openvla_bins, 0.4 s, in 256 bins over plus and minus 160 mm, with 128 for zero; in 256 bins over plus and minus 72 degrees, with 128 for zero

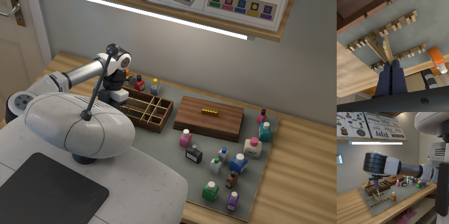R -213 20 1588, -24 85 46, 81 44 -38, 2. Base. Camera 1303, 1 -66 -75

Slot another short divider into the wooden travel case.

139 110 135 127 170 176 0 128 128 128
